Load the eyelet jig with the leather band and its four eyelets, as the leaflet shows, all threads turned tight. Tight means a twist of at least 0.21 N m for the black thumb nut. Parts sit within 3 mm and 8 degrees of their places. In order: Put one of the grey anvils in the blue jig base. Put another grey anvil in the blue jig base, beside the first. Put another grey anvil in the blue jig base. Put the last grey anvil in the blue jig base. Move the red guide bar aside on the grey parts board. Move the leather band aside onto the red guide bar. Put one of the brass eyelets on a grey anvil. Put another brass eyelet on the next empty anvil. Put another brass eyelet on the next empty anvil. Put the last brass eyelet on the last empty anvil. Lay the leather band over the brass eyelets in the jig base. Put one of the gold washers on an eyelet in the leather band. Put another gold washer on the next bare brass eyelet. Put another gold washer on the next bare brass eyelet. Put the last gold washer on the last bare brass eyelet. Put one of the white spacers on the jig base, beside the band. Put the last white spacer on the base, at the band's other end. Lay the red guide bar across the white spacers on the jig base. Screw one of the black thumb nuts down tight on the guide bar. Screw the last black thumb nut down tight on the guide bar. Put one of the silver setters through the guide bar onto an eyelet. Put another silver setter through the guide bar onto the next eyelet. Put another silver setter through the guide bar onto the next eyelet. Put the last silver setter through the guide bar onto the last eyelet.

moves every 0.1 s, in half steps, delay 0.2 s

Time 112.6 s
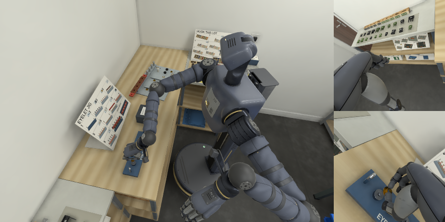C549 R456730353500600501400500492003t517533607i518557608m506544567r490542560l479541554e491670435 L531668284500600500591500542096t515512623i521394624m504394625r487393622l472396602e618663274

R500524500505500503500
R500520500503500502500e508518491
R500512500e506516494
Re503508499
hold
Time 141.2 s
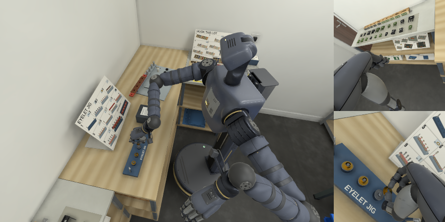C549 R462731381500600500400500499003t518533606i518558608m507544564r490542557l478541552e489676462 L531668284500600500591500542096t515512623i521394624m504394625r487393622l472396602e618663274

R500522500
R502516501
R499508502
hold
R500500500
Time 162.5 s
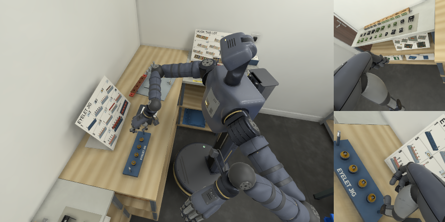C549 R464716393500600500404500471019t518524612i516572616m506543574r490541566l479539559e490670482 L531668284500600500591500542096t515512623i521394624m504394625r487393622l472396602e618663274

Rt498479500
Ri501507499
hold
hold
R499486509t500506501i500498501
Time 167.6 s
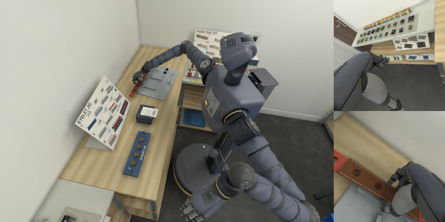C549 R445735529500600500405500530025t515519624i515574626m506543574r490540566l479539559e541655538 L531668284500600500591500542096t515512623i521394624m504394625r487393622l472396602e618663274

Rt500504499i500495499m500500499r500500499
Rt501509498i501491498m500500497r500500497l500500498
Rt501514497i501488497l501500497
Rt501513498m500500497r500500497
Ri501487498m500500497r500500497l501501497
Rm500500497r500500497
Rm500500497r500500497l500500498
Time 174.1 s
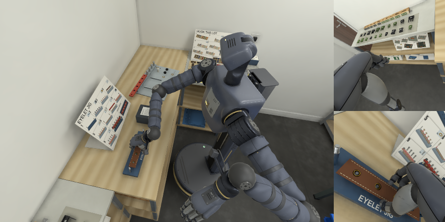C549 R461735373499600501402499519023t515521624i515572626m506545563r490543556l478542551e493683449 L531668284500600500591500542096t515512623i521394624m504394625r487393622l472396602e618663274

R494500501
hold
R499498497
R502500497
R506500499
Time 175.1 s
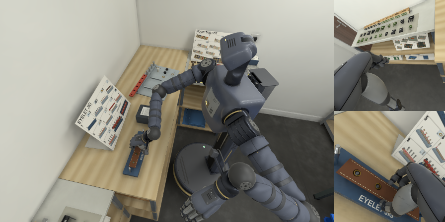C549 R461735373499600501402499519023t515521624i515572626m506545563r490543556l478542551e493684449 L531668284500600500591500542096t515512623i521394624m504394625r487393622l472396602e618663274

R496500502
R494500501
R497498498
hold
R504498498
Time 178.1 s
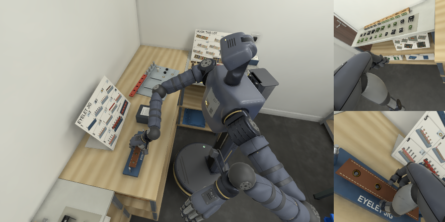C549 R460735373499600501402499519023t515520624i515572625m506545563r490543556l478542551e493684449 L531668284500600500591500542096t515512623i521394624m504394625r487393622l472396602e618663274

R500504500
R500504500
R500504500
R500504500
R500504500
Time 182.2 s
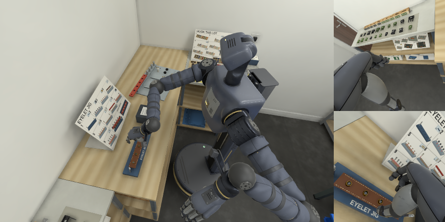C549 R460716373499600501402499519061t515496625i515600625m506544574r490541566l479539560e489675449 L531668284500600500591500542096t515512623i521394624m504394625r487393622l472396602e618663274

hold
hold
hold
R501488510t500508501i500492501
R500478522t500511501i500488501
R499480545t500514501i500489500
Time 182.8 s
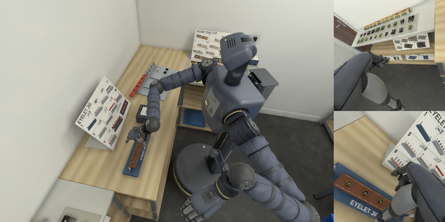C549 R461715373499600501402499519068t515490624i515601625m506544574r490541566l479539560e489675449 L531668284500600500591500542096t515512623i521394624m504394625r487393622l472396602e618663274

R497492568t500511497
R499498591500502500500t500511490i500493489e500500587
R501500602500504500500t501513483i501489482e503496599
R504498609i501490484
R509500612501504498500t501511491i501491491
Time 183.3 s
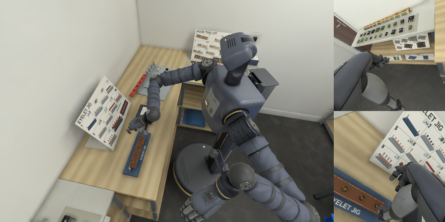C549 R460713393498600501402498520037t516511616i516582616m506544574r490541566l479539560e489674468 L531668284500600500591500542096t515512623i521394624m504394625r487393622l472396602e618663274

R511500613t499502499i499500501
R512500612500504500500t500504499i500497499m500500499r500500499l500501499
R515500611500504500500t500504499i500495499m500500501r500499500l500501500e544486607
R519500612501504498500t500501498i500498498e551478607
R522500611499504497500t501503499i501496500m500500501e562478605
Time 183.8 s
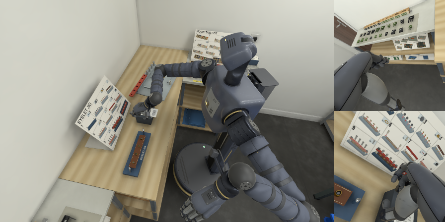C549 R463713423498600500403498523024t516520607i516574608m506544574r490541566l478539559e497673497 L531668284500600500591500542096t515512623i521394624m504394625r487393622l472396602e618663274

R524500610498504499500t500499500i500499500e573474602
R527500610500504500500t500502500i501495499m500500498r500501498l501500499e581468598
R530500609501504498500t500499500i500499500m500500499r500501500l501499500e588464588
R531498608501504498500t500502499i500497499m500500499r500500499e595456581
R534500607500504500500t501501500i500501500m500500501r500500501e607446577
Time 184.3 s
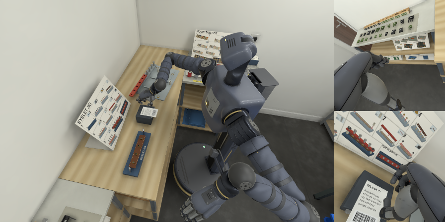C549 R470713452499600500404499527020t516522606i517569607m506544573r490540565l479539559e518665524 L531668284500600500591500542096t515512623i521394624m504394625r487393622l472396602e618663274

R538502608500504500500t500502500i500501500
R542504606501504498500
R543510604501506498500
R544520599
R541536590498504499500
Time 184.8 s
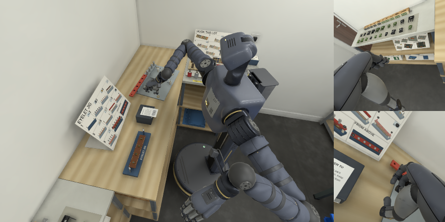C549 R480714481500600501405500530018t517524606i517570607m506544574r490540566l479539559e548649540 L531668284500600500591500542096t515512623i521394624m504394625r487393622l472396602e618663274

R537548578
R529558558500502500500
R519562537500502500500
R509556518
R503544507
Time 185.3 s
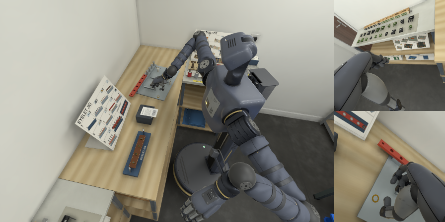C549 R489729500500600500405500533018t517524606i517570607m506544574r490540566l479539559e562639542 L531668284500600500591500542096t515512623i521394624m504394625r487393622l472396602e618663274

R502524501
hold
R500500500
hold
R500502500
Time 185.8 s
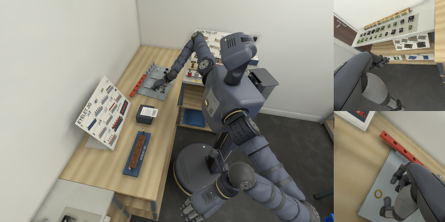C549 R489733500500600500406500533018t517524606i517570607m506544574r490540566l479539559e560641542 L531668284500600500591500542096t515512623i521394624m504394625r487393622l472396602e618663274

R498518499
R497538501
R497550501
R499550502
R500540500
R502530501
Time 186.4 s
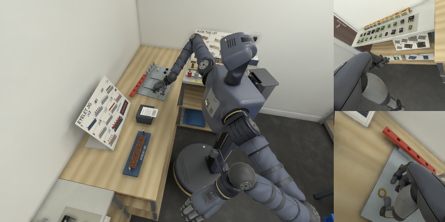C549 R489742500500600500405500533018t517524606i517570607m506544574r490540566l479539559e555646541 L531668284500600500591500542096t515512623i521394624m504394625r487393622l472396602e618663274

R500514500
R500504500
hold
Ri500501501
Rt501504500i500497501
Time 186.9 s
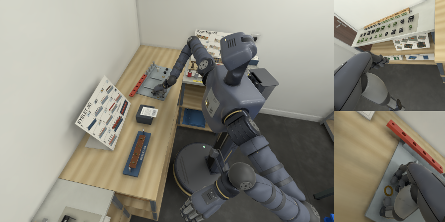C549 R489746500500600500406500533018t517524606i517570607m506544574r490540566l479539559e553648541 L531668284500600500591500542096t515512623i521394624m504394625r487393622l472396602e618663274

Ri500496501
hold
Rt500503500i500496500
Ri500496500
hold
Rt500502500i500498501
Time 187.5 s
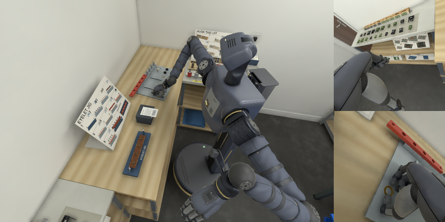C549 R489746500500600500406500533011t517529606i518565607m506544574r490540566l479539559e553648541 L531668284500600500591500542096t515512623i521394624m504394625r487393622l472396602e618663274

Rt500499500
Rt500500499i500498500m500500498r500500498l500501498
Rt500501499m500500497r500500497l500500498
Rm500500497l500500497
Ri500498500m500500497r500500497l500500498
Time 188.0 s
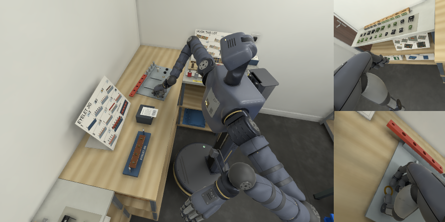C549 R489746500500600500406500533009t517529606i518563607m506544572r490540564l479539558e553648541 L531668284500600500591500542096t515512623i521394624m504394625r487393622l472396602e618663274

Rm500500497l500501498
Rr500501498
R500500500
R500496500
R500490500
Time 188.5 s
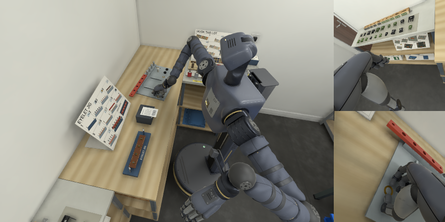C549 R489746500500600500406500533009t517529606i518564608m506544569r490541561l479540555e553647541 L531668284500600500591500542096t515512623i521394624m504394625r487393622l472396602e618663274

R500484500
R498472499
R498458496t500502500i501497499
R496446488
R494438477500498500500
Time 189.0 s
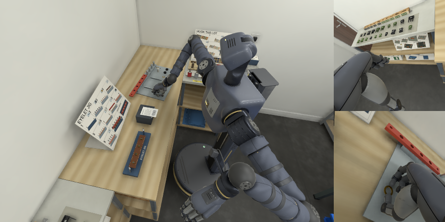C549 R489740500500600500406500533009t517530606i518563608m506544569r490541561l479540555e556644541 L531668284500600500591500542096t515512623i521394624m504394625r487393622l472396602e618663274

R487434455500496500500
R480436436500494500500
R475450416500492500500
R471466403500490500500
R469482395500490500500
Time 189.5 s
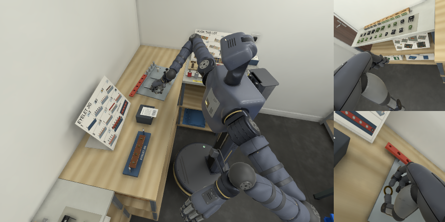C549 R485724486500600500404500529009t517529607i518563608m506544569r490541561l479540555e553646541 L531668284500600500591500542096t515512623i521394624m504394625r487393622l472396602e618663274

R471492393500490500500e396564461
R471496393500490500500
R469498392500490500500
R473502390500492500500
R474500391500492500500
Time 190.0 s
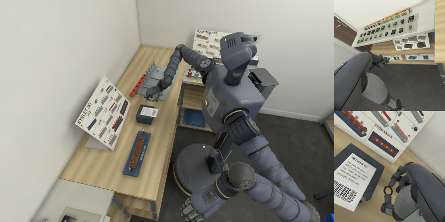C549 R477721458500600500402500520009t517529607i518563608m506544569r490541561l479540555e526663530 L531668284500600500591500542096t515512623i521394624m504394625r487393622l472396602e618663274

R474500391500490500500
R474500391500490500500e422532411
R476500392499490502500e430522407
R476500392500490500500
R476500392500490500500
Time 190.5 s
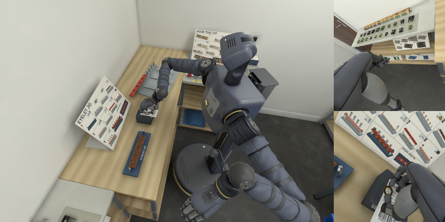C549 R470721428500600500401500511009t517529607i518563608m506544569r490541561l479540555e504674506 L531668284500600500591500542096t515512623i521394624m504394625r487393622l472396602e618663274

R479500392499490502500
R479498392499492502500e460508401
R479498392500492500500e466500400
R479500392500490500500e475500401
R482500391499490502500e482500401
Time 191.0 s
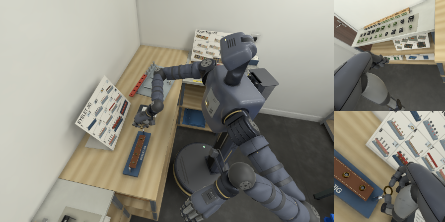C549 R463721396500600501400500502009t517529607i518563608m506544569r490541561l479540555e492677479 L531668284500600500591500542096t515512623i521394624m504394625r487393622l472396602e618663274

R482502391499490502500e488498403
R482502391497490501500e494496402
R483506397497492501500e502496405
R485512403499494502500e508498409
R488516417499496502500e512498421
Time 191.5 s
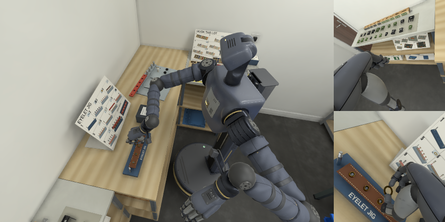C549 R459722370501600500400501494009t517529607i518563608m506544569r490541561l479540555e489677452 L531668284500600500591500542096t515512623i521394624m504394625r487393622l472396602e618663274

R490522433499496502500e510492435
R492528454e506486456
R493530474e506496473
R497520491e504502491
hold
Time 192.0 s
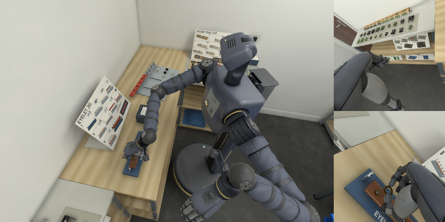C549 R457728354500600501400500492009t517529607i518563608m506544569r490541561l479540555e492675436 L531668284500600500591500542096t515512623i521394624m504394625r487393622l472396602e618663274

hold
hold
R500512500
R499524502
R499530502
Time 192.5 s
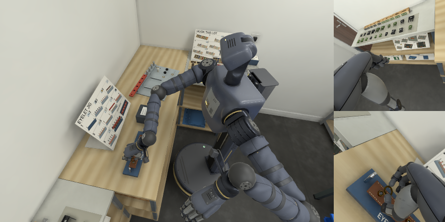C549 R457730353500600500400500492009t517529607i518563608m506544569r490541561l479540555e492675436 L531668284500600500591500542096t515512623i521394624m504394625r487393622l472396602e618663274

R497526501
R500522500
R500516500
R500508500
R499502502
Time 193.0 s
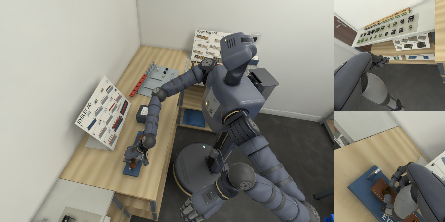C549 R456736353500600500400500492009t517529607i518563608m506544569r490541561l479540555e494679436 L531668284500600500591500542096t515512623i521394624m504394625r487393622l472396602e618663274

hold
hold
R500502500
R500504500
R502506501
R502506501
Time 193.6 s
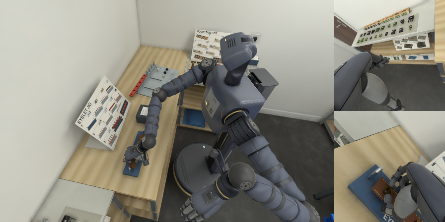C549 R456737353500600500400500492009t517529607i518563608m506544569r490541561l479540555e494679436 L531668284500600500591500542096t515512623i521394624m504394625r487393622l472396602e618663274

R500506500
R500506500
Rt501503498i500498499
hold
hold
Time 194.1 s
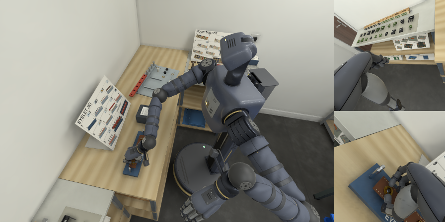C549 R456739353500600500400500492009t518530607i518563608m506544569r490541561l479540555e494680436 L531668284500600500591500542096t515512623i521394624m504394625r487393622l472396602e618663274

Rt500501500i500498500
Rt499500500i500499500
Rt499498501i500501500
Rt499496500i500503500
Rt500495501i500505500
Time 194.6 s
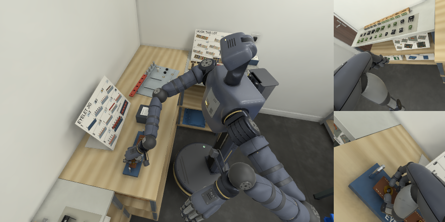C549 R456739353500600500400500492009t518529607i518563608m506544569r490541561l479540555e494680436 L531668284500600500591500542096t515512623i521394624m504394625r487393622l472396602e618663274

Rt499495500i499507500m500500501r500500501l500500501
Ri499507500m500500503r500500502l500500502
Ri499505499m500500504r500499503
Rm500500504r500499503l500500502
Rr500500502
